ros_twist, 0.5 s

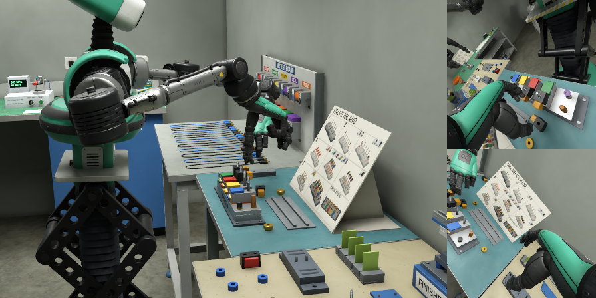R 399 -305 254, 1 -1 -100, 94 35 1, 82, tips 15 -2 124, 24 95 126, 7 95 125, -10 40 66, -21 39 59. L 453 66 130, 1 0 -100, 58 82 0, 58, tips 15 -11 124, 24 -83 126, 6 -83 126, -10 -40 66, -22 -39 60. Base. Camera 78 -1557 582, 16 95 -25, 98 -17 -2

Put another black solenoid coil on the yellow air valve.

right_twist: {linear: {x: 0.000, y: 0.000, z: 0.000}, angular: {x: 0.00, y: 0.00, z: 0.00}}
right_gripper: {position: 0.083}
right_thumb: {thumb_x: 0.000, thumb_y: 0.000, thumb_z: 0.000}
right_index: {index_x: 0.000, index_y: 0.000, index_z: 0.000}
right_middle: {middle_x: 0.000, middle_y: 0.000, middle_z: 0.000}
right_ring: {ring_x: 0.000, ring_y: 0.000, ring_z: 0.000}
right_little: {little_x: 0.000, little_y: 0.000, little_z: 0.000}
left_twist: {linear: {x: 0.032, y: -0.008, z: -0.108}, angular: {x: 0.01, y: 0.02, z: 0.76}}
left_gripper: {position: 0.057}
left_thumb: {thumb_x: 0.000, thumb_y: 0.000, thumb_z: 0.000}
left_index: {index_x: 0.000, index_y: 0.000, index_z: 0.000}
left_middle: {middle_x: 0.000, middle_y: 0.000, middle_z: 0.000}
left_ring: {ring_x: 0.000, ring_y: 0.000, ring_z: 0.000}
left_little: {little_x: 0.000, little_y: 0.000, little_z: 0.000}
cmd_vel: {linear: {x: 0.000, y: 0.000}, angular: {z: 0.000}}
